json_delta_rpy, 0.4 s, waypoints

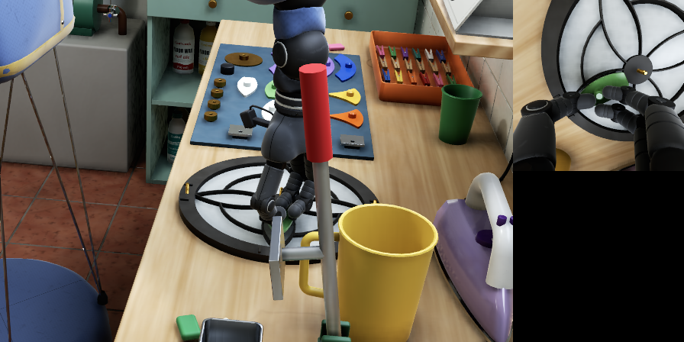R 746 -474 874, -1 0 -100, 40 91 0, 3, tips 0 -15 159, 15 15 161, -15 5 158. Base. Camera 870 -1579 1522, -14 88 -46, 98 19 7

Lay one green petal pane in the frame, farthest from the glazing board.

{"arm": {"position": {"x": -0.5, "y": -0.1, "z": -2.3}, "rotation": {"roll": -0.1, "pitch": -0.2, "yaw": 0.0}, "grip": 0.00, "thumb": {"thumb_x": 0.0, "thumb_y": 5.3, "thumb_z": -3.3}, "index": {"index_x": 0.0, "index_y": -8.9, "index_z": -4.1}, "middle": {"middle_x": 0.0, "middle_y": 0.7, "middle_z": 0.1}}, "base": {"forward": 0.1, "left": 0.0, "turn_left": 0.0}}
